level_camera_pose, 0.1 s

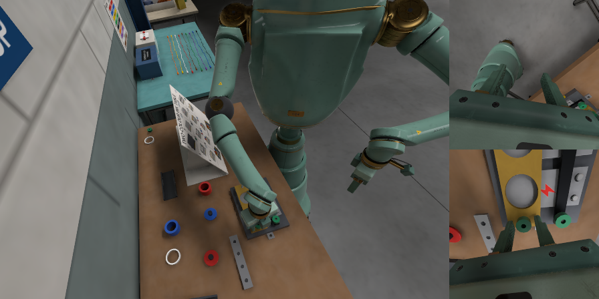R 48 748 281, 0 100 0, 91 0 42, 37. L 393 664 383, 0 100 1, -72 0 -69, 66. Base. Camera 806, -7 76 65, 100 10 0
R512687320500600500591500542037 L598666346500600501428500431066 B500500500

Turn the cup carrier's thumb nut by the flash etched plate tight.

hold
